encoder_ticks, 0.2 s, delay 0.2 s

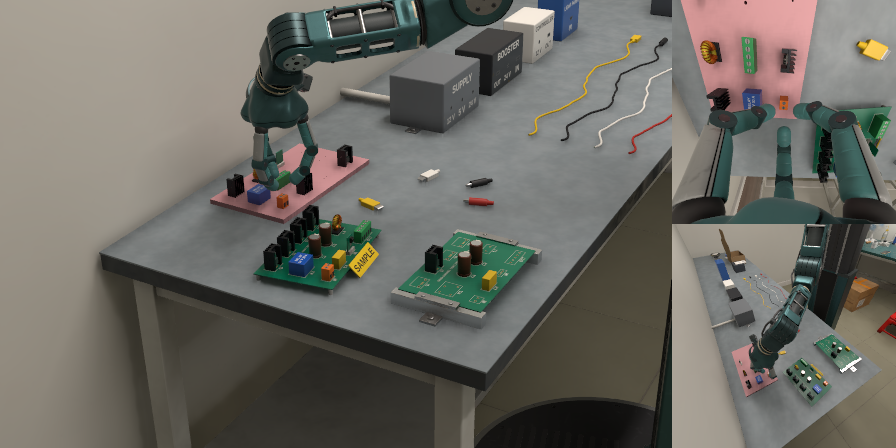R joints -24 25 60 -38 -71 -106, 529 130 63, -1 0 -100, -75 66 0, 26, tips 0 -21 152, 19 11 153, -18 11 153. Torso joints 811. Base. Camera -13 1522 763, 27 -84 -47, -96 -29 -4
1774,2335,2728,1613,1241,837,26,0,-21,152,19,11,153,-18,11,153,811,0,0,2048

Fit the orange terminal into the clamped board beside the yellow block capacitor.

1773,2336,2711,1610,1259,848,26,0,-21,152,19,11,153,-18,11,153,811,0,0,2048
